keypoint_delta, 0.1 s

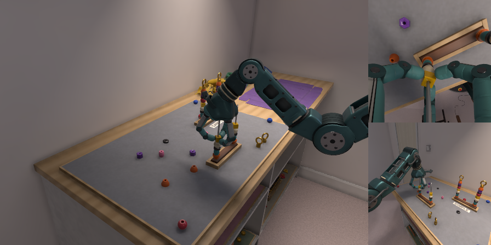R 115 415 714, 1 100 6, 100 0 -6, 21, tips 0 -19 136, 15 9 137, -17 10 136. Base. Camera 510, 1 44 90, 100 -2 0

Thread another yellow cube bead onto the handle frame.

R500500500492500501508500500t500495500i506503500m496503500 B500500500
